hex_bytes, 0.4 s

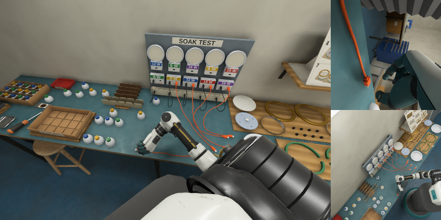R -137 672 309, -82 56 11, -13 0 -99, 13, tips 15 27 125, 16 67 126, 6 44 74, -10 40 66, -21 39 60. Base. Head -36 50. Camera 717, 0 77 64, 100 0 0

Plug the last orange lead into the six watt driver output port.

94E8078EA800800800DD4800800800800800800800800800800800800800800800800800800800800
